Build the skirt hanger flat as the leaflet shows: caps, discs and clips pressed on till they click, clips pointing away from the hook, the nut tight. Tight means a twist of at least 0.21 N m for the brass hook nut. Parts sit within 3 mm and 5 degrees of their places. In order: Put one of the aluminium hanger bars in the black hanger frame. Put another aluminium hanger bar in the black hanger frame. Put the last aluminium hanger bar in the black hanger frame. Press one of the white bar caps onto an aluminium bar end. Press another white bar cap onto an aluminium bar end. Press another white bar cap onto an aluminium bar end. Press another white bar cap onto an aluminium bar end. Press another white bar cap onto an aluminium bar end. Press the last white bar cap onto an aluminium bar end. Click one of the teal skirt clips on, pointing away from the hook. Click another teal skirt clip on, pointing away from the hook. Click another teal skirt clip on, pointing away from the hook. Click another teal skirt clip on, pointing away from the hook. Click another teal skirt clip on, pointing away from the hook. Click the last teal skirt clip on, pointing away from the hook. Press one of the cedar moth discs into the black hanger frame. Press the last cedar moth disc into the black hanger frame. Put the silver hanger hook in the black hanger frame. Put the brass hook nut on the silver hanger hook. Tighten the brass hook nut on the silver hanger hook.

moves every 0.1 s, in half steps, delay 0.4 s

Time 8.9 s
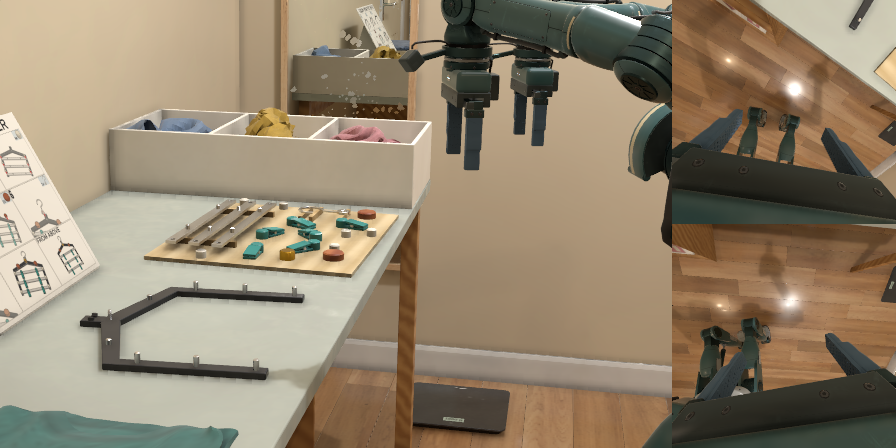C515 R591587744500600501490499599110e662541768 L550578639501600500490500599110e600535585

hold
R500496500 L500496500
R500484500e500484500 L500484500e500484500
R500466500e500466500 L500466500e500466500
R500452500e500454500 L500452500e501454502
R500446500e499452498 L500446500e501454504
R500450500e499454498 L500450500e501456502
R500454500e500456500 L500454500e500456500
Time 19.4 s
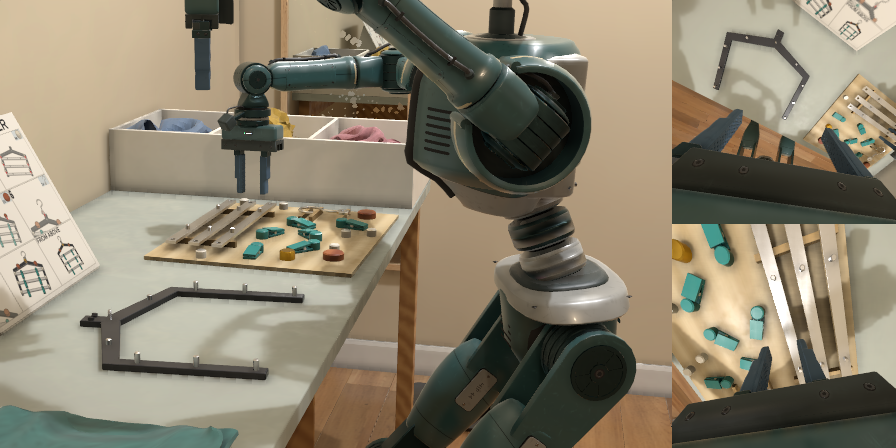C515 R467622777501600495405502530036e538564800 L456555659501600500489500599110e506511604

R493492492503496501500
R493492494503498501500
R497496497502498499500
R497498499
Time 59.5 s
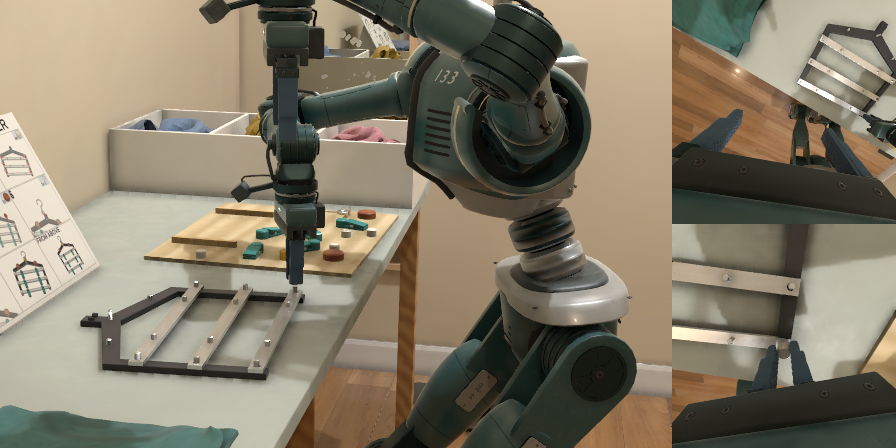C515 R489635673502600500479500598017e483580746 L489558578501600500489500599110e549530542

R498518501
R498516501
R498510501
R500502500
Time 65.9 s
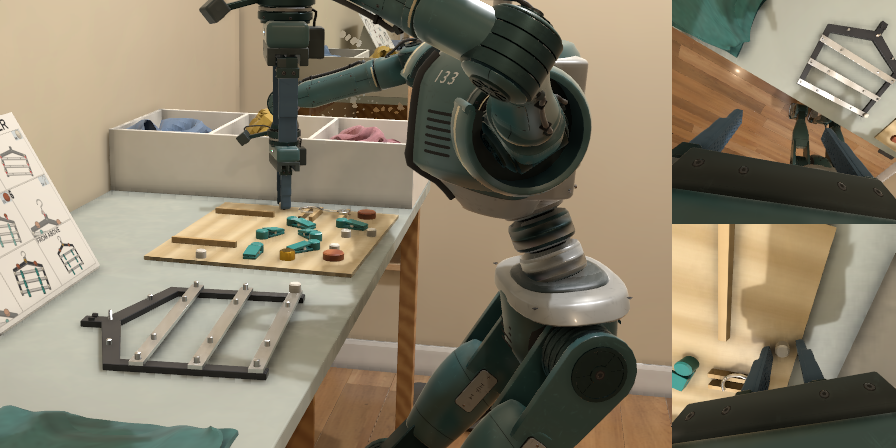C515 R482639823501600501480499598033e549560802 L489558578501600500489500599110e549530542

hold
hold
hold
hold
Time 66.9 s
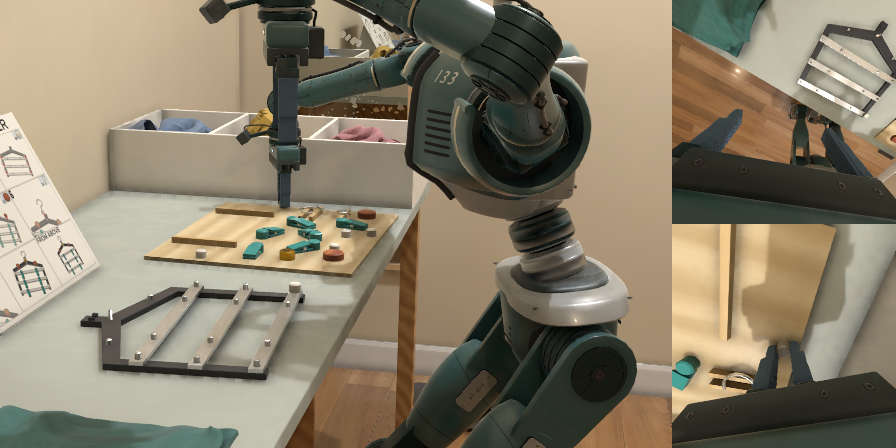C515 R482637823501600501480499598018e549560802 L489558578501600500489500599110e549530542

R494492421
R495498401
R494500389
R493500385500500500500
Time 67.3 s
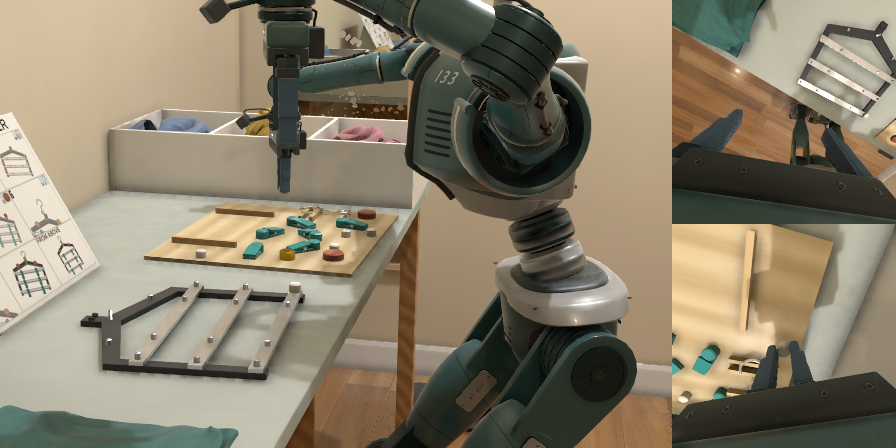C515 R481629818500600501480499598018e552559802 L489558578501600500489500599110e549530542

R492500383
R492498383
R492498383
R494500383
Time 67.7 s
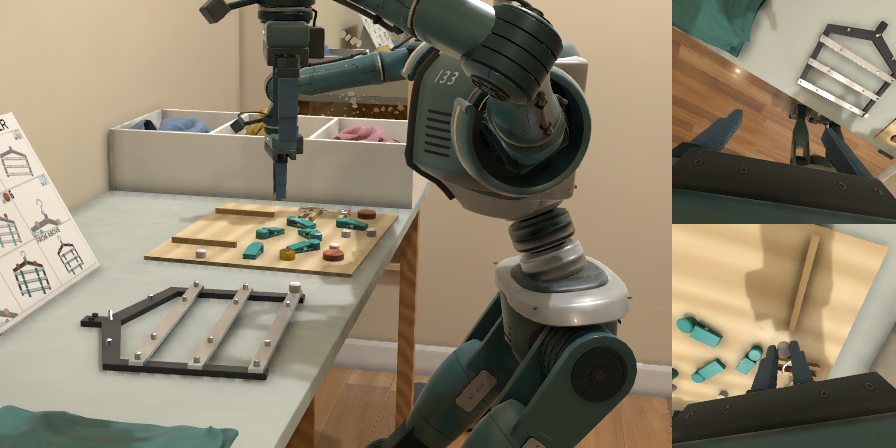C515 R479628797500600501480499598018e552558802 L489558578501600500489500599110e549530542

R492500383
R492500383e429518486
R492500383e421514478
R492498383
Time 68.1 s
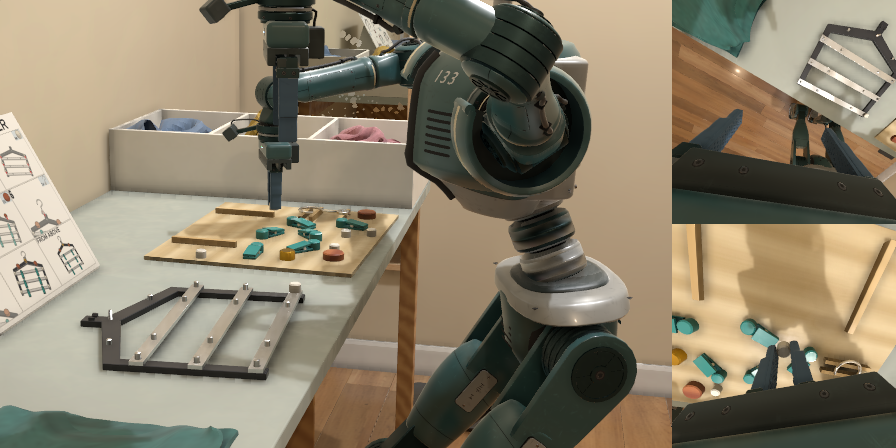C515 R477628773500600501480499598018e545561802 L489558578501600500489500599110e549530542

R492500383
R492498383
R492498383
R492500383
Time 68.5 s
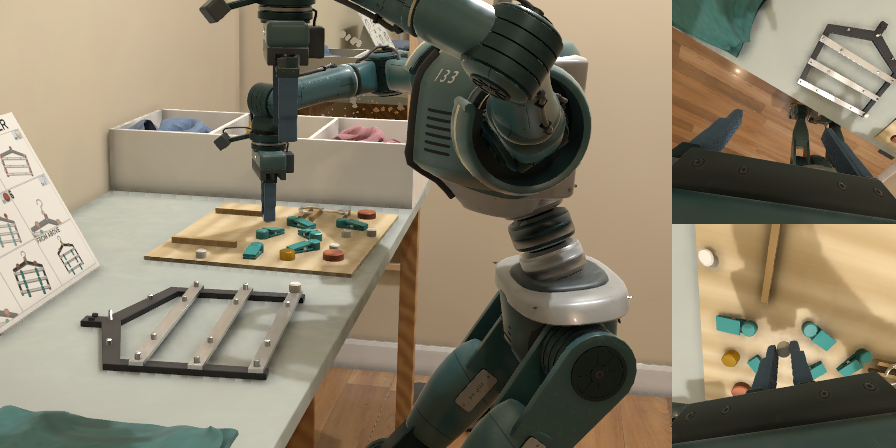C515 R475629748501600501480499598018e531565799 L489558578501600500489500599110e549530542

R492500383e413516428
R492500383e416510418
R492498383
R490498384
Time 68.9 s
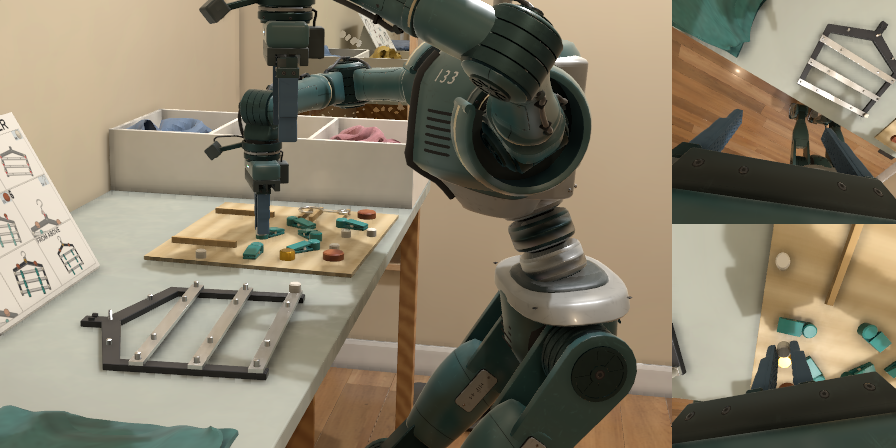C515 R474628727501600501480500598018e512569789 L489558578501600500489500599110e549530542

R492498388
R493500396
R493502415
R495504436
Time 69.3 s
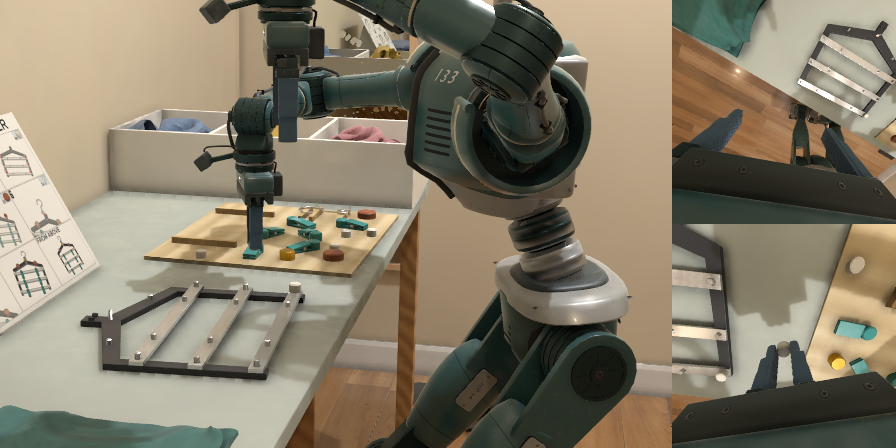C515 R471629699502600501480500598018e494572772 L489558578501600500489500599110e549530542

R497508463
R499514481
hold
hold
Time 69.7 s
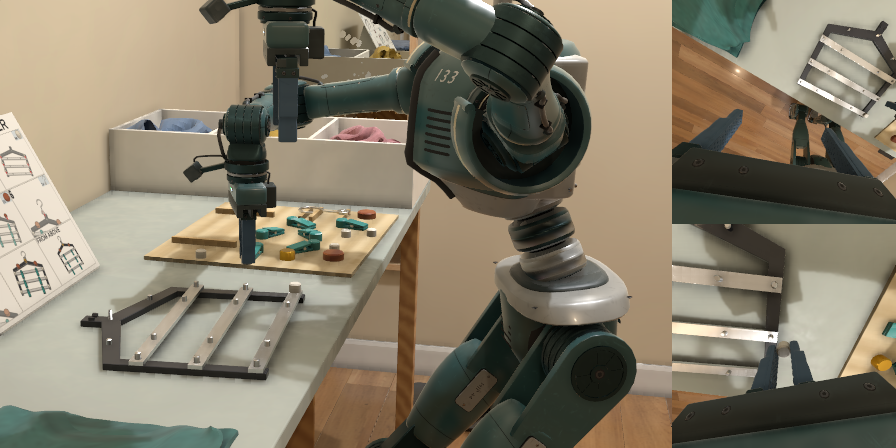C515 R470629681502600501480500598018e484575753 L489558578501600500489500599110e549530542

hold
hold
hold
R500514500e501502502
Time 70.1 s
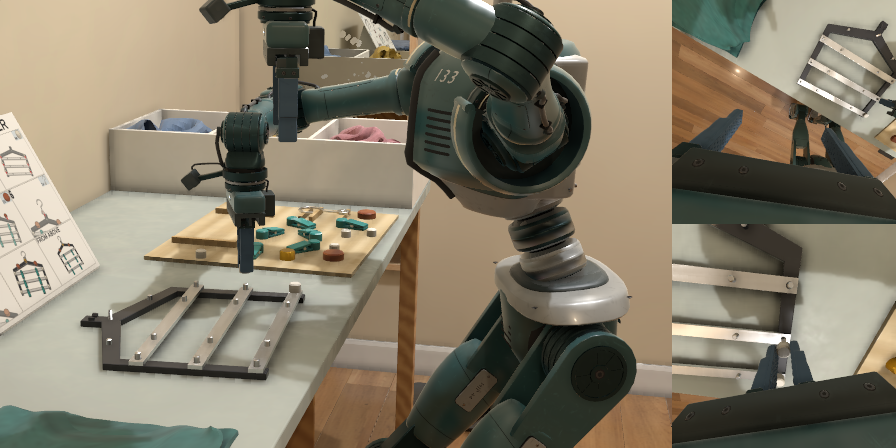C515 R469631675501600500480500598018e482576748 L489558578501600500489500599110e549530542

R501526502e501504504
R499528503
R498522501
R499520498
R501518497
R500526500
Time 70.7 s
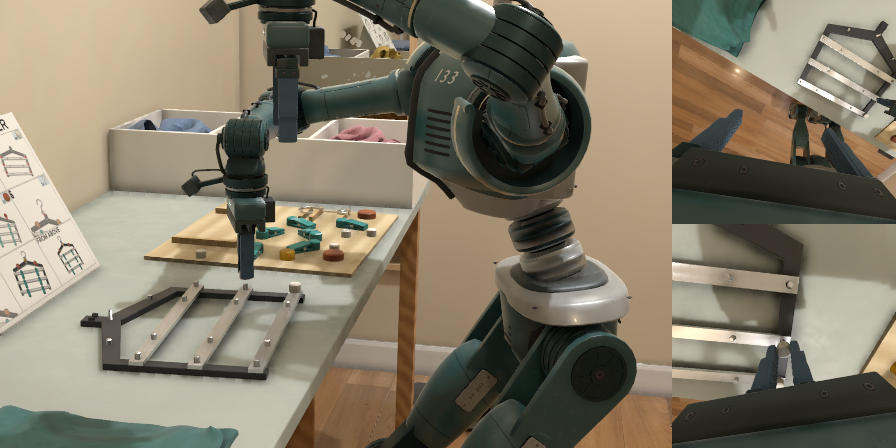C515 R470634676501600500480500598018e483577748 L489558578501600500489500599110e549530542

R500522500
R498520501
hold
R500512500499500498500
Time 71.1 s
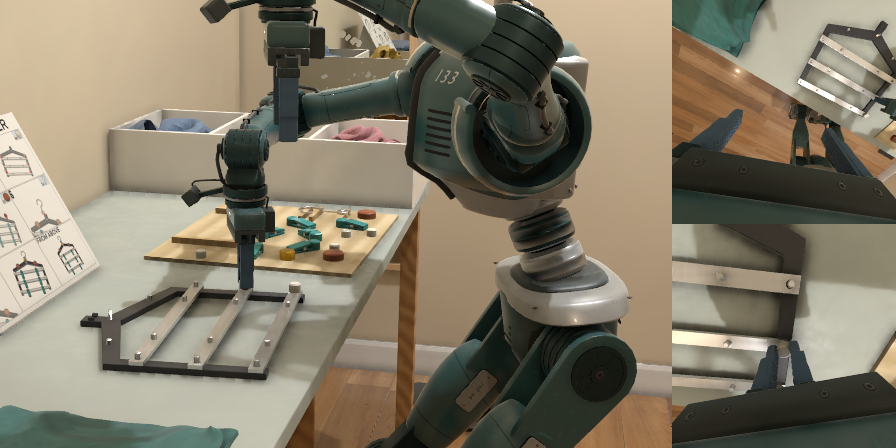C515 R470638676501600500480500598018e483579748 L489558578501600500489500599110e549530542

R501504502
R501494502
R501488502
R500486500
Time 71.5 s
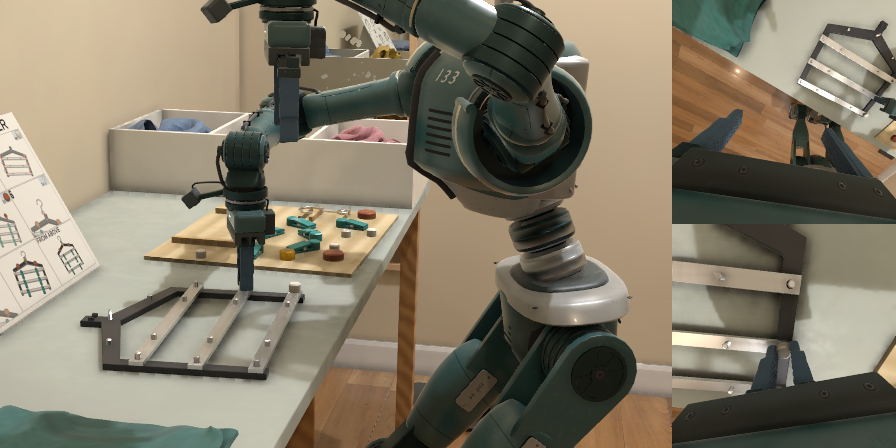C515 R469638676501600500480500598018e483579748 L489558578501600500489500599110e549530542

hold
hold
hold
hold
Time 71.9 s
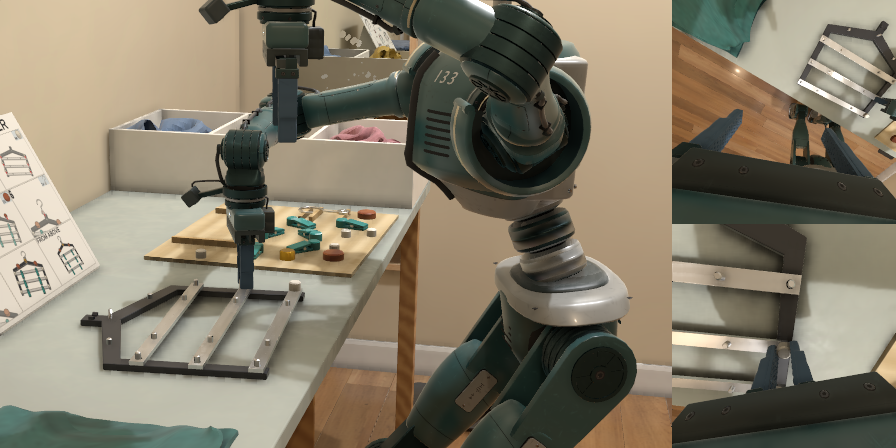C515 R469638676502600500480500598018e483579748 L489558578501600500489500599110e549530542

R500504500
R500508500500500500511
R500508500
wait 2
R500498500
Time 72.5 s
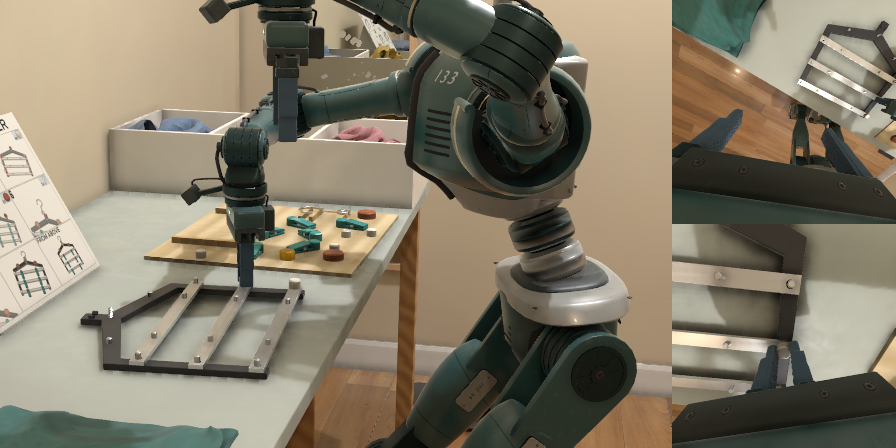C515 R469637676502600500480500598018e483579748 L489558578501600500489500599110e549530542

R500492500
R500482500
R500464500
R500450500
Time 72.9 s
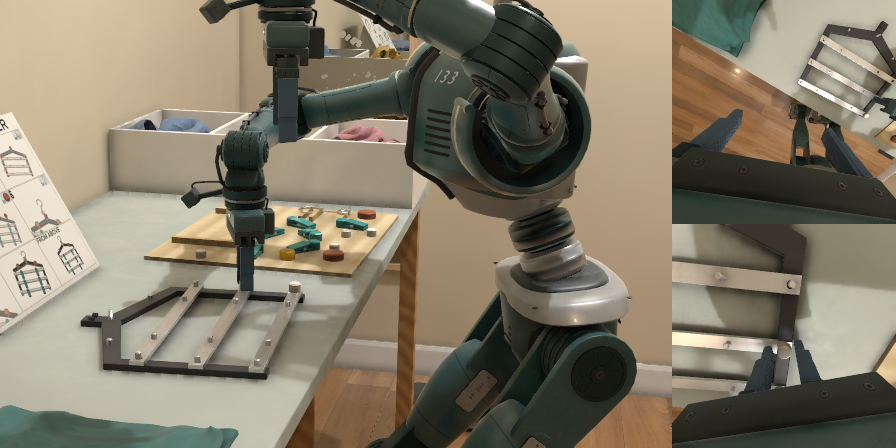C515 R469638676502600500480500598029e483579748 L489558578501600500489500599110e549530542

R501442502
R501442502
R501456502
R502472499
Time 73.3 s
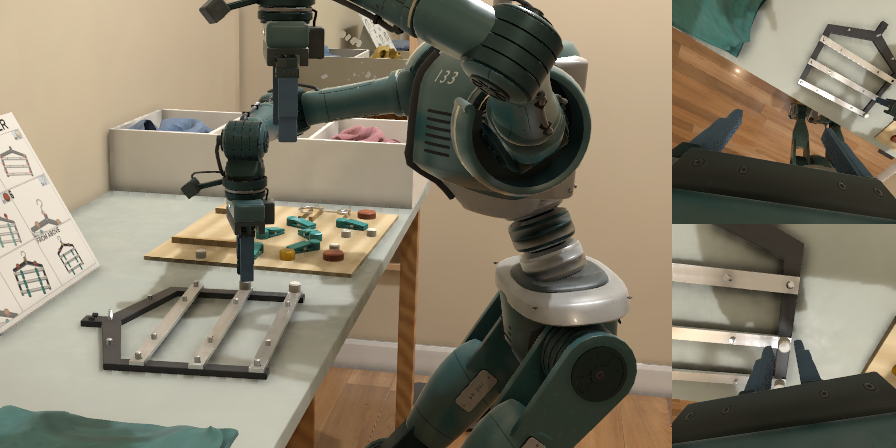C515 R469633676502600500480500598029e483577748 L489558578501600500489500599110e549530542

R500488500
hold
hold
hold
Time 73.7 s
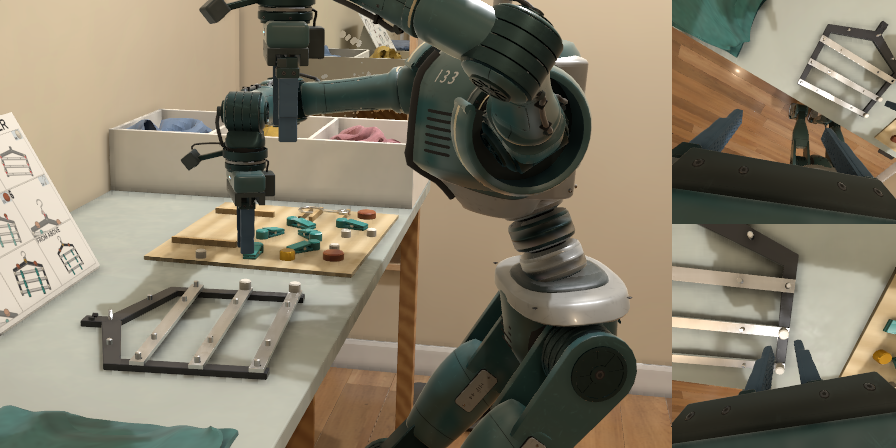C515 R469623676502600500480501598029e482573749 L489558578501600500489500599110e549530542

B500501500
B500505501
B500511503
B501517505
B501522506
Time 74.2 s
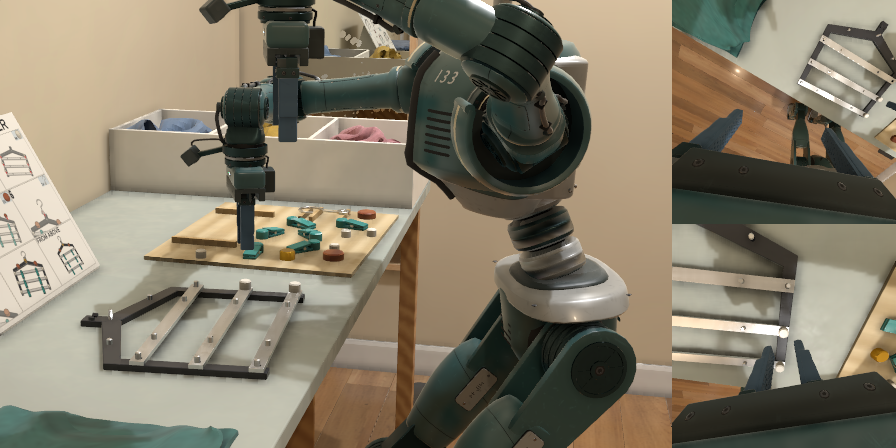C515 R469621676502600500480500598029e482572748 L489558578501600500489500599110e549530542

B502527507
B502531508
B502534510
B501536510
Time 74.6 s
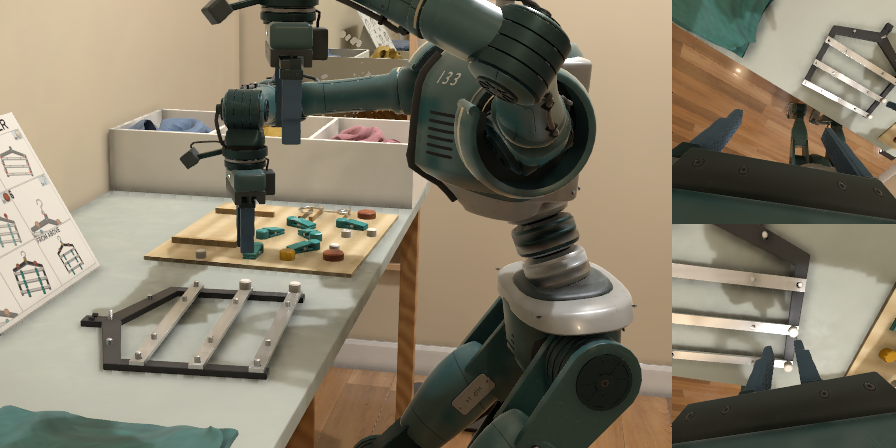C515 R470621670502600500479500598029e481572744 L490558572501600500488500599110e550530538

B501537510
B502538510
B502538511
B502536510
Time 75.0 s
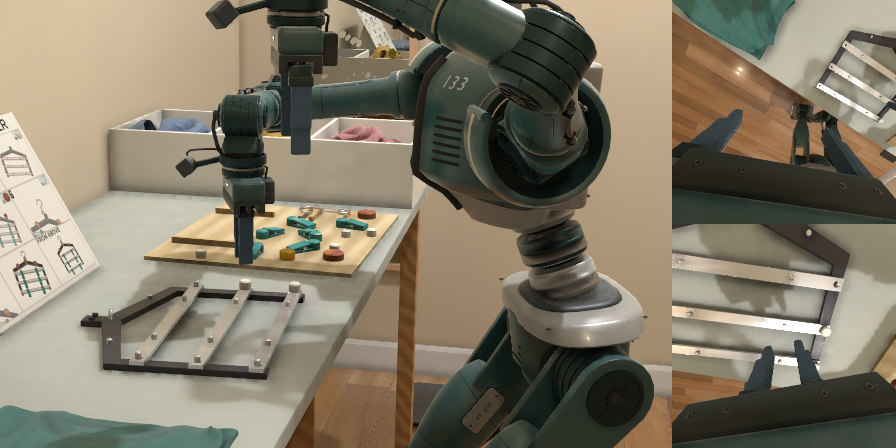C515 R470622654502600500477500597029e480572729 L493558557501600500486500599110e554530525

B502534509
B502531509
B501527508
B501523506
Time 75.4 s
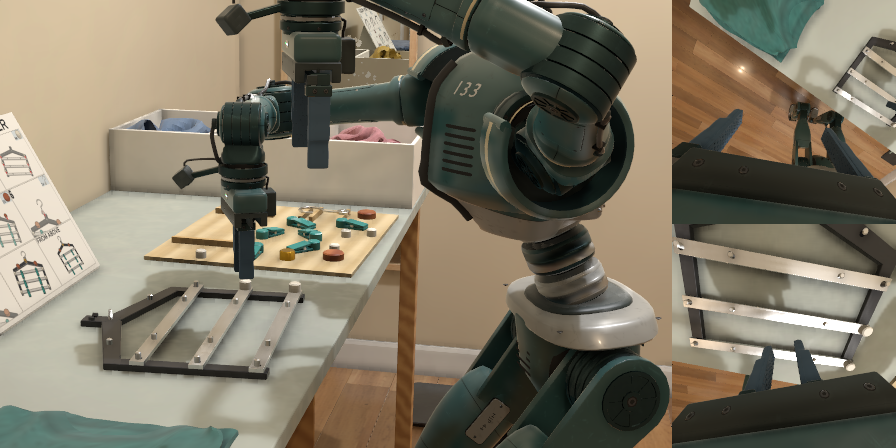C515 R471621638502600500475500597029e479572711 L497558541501600500483500599110e559530509

B501518505
B501512503
B500506502
hold
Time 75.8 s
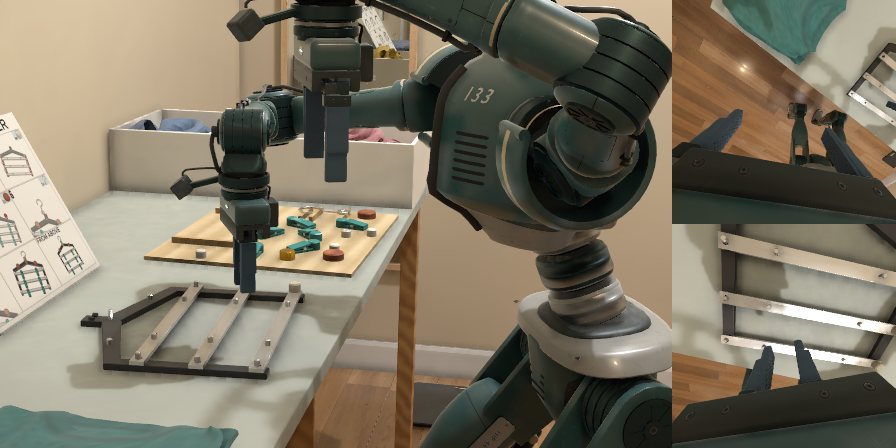C515 R473621620502600500472500596029e479572695 L502558524501600500481500598110e564530495

hold
hold
hold
hold
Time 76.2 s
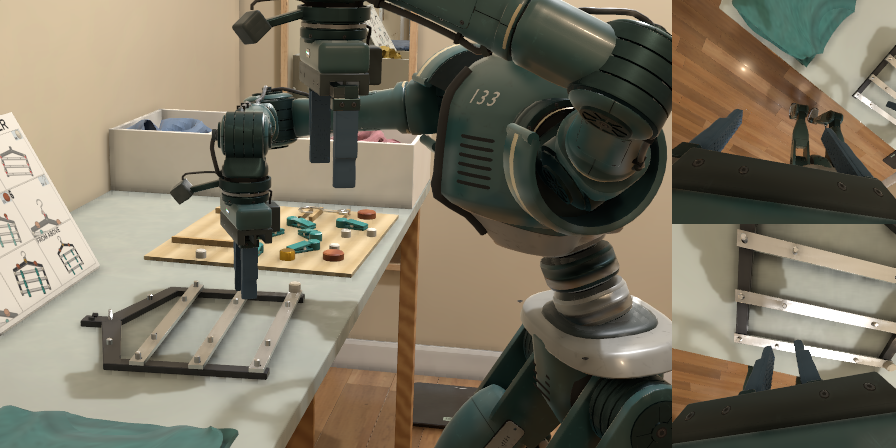C515 R474621615502600500471500596029e479572689 L503558519501600500480500598110e566530489

R504500509
R506500521500500500505
R510502543
R516504565
R522504586
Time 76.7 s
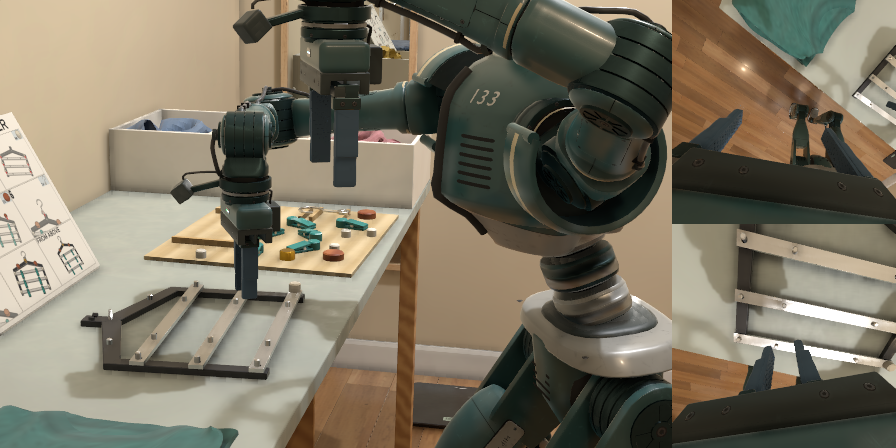C515 R474621615502600500471500596029e479572689 L503558520501600500480500598110e566530490

R527504601
R530506608
R531506610
R531506610
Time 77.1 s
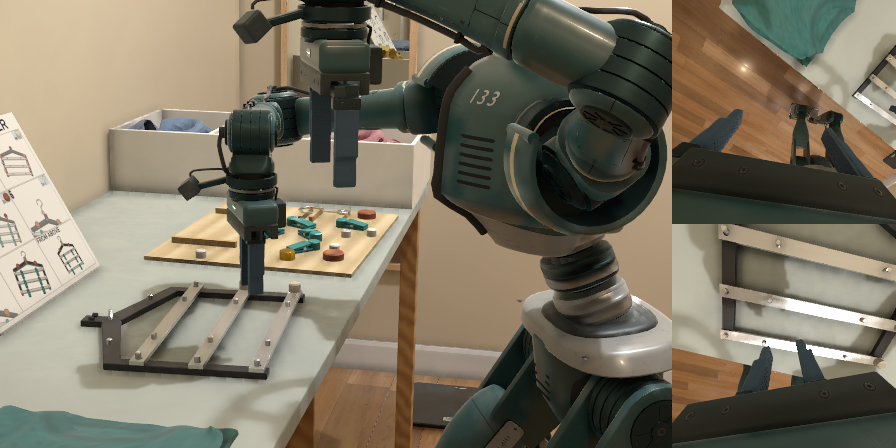C515 R476622624502600500471500596034e481572697 L503558519501600500480500598110e566530490

R533508609
R532510608
R532510608
R532508608
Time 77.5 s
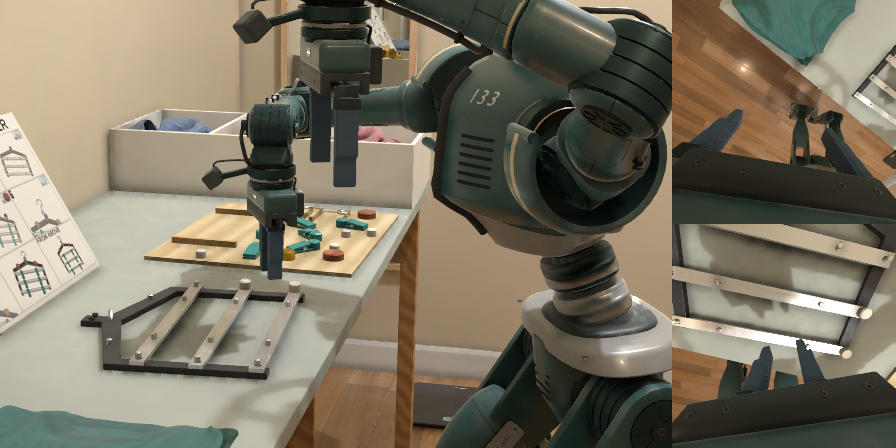C515 R482623645501600500471501596034e493572718 L503558520501600500480500598110e566530490

R534508607
R534510607
R535510609
R535508609e634460522
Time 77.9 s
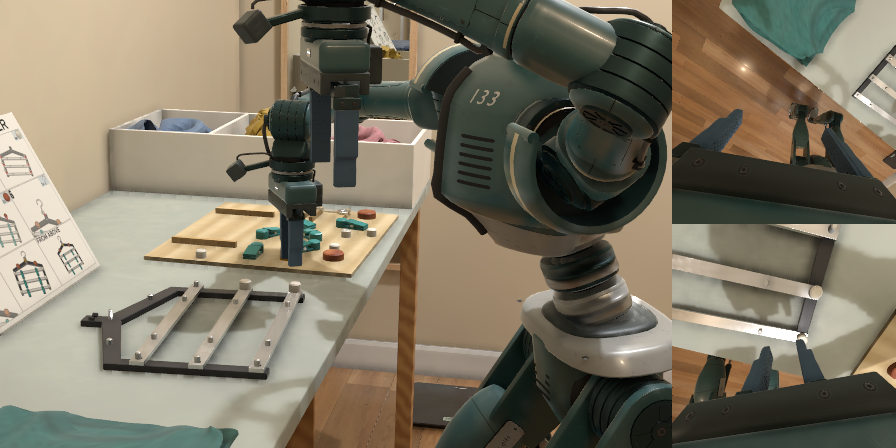C515 R489624668501600500471500596034e513568738 L503558520501600500480500598110e566530490

R536508606
R535510604
R536510606
R537510608
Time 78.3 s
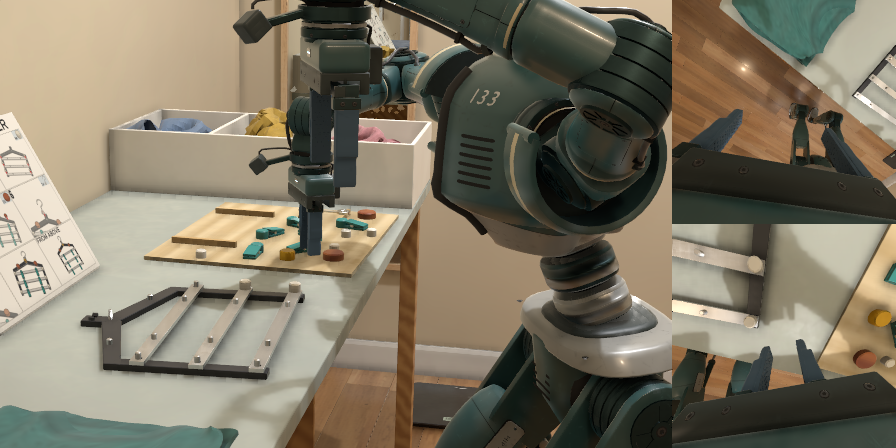C515 R495626688501600500471500596034e541559749 L503558520501600500480500598110e566530490

R537510608e581476478
R537508608e571484478
R536508606e558488478
R536508606e546490480
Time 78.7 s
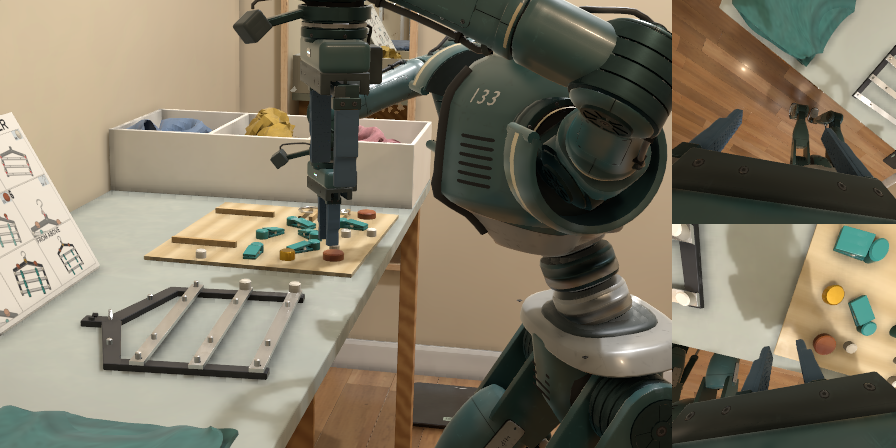C515 R504627713501600500471500596034e566552748 L503558520501600500480500598110e566530490

R538508605e539494483
R538506605e529498487
R536506602e518500491
R532504591e513504495
